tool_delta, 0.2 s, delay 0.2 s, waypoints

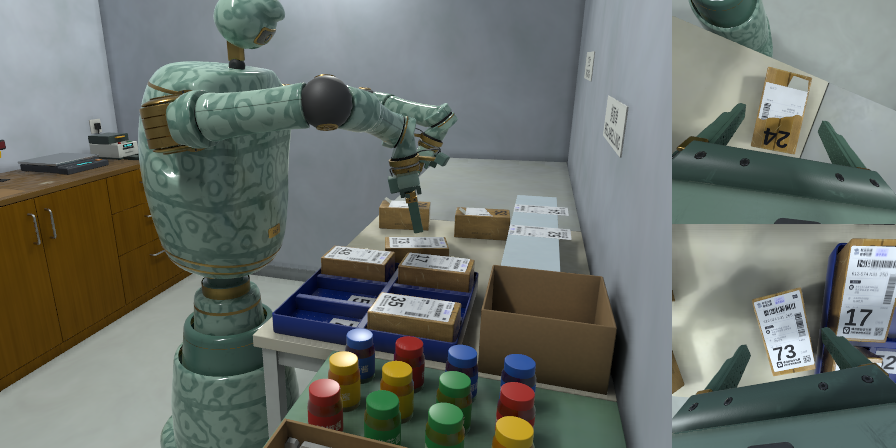R 179 354 1154, 21 98 -2, -10 0 -100, 100. L 209 348 1494, -40 92 8, 21 1 98, 102. Base. Camera 475, -1 30 95, 100 2 0

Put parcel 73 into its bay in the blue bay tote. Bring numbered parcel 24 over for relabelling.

R498500522500499500500 L499501527500500500500 B500500500
